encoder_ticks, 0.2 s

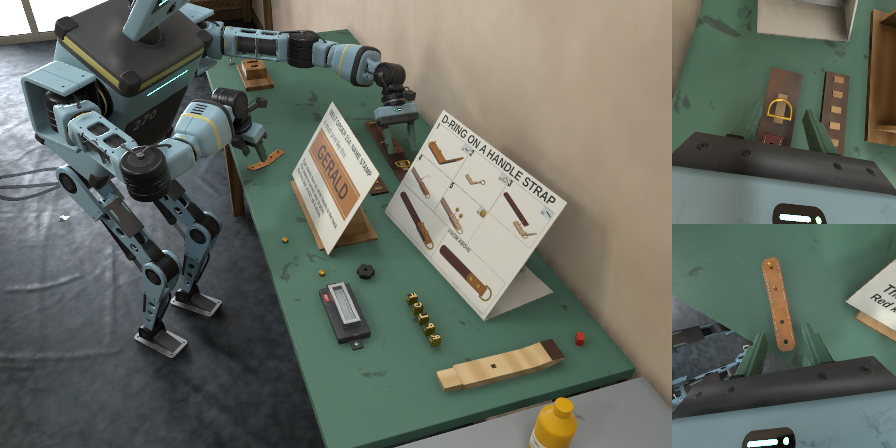R joints 115 22 -83 115 -96 76 7, 416 31 59, 3 37 -93, 100 -8 0, 49. L joints 117 27 -83 42 -74 59 -40, 776 234 63, 41 -45 -79, -74 -67 -1, 56. Torso joints 340. Base. Camera 1265 -1156 967, -35 70 -63, 89 45 0
3354,2303,1108,3362,951,2908,2128,49,3379,2354,1106,2522,1209,2723,1595,56,340,0,0,2048

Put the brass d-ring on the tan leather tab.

3320,2323,1105,3378,918,2867,2122,49,3379,2354,1106,2523,1208,2723,1595,56,340,0,0,2048
